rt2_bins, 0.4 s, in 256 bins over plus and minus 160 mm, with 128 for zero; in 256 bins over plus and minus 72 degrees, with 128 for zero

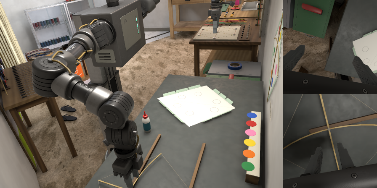R 366 -659 97, 0 0 -100, 7 100 0, 34. L 533 342 313, 0 0 -100, 0 -100 0, 110. Base. Camera 651 -1077 713, -38 78 -50, 92 36 -14

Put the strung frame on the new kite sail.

0 131 128 119 128 128 128 176 128 128 128 128 128 128 0 128 128 128
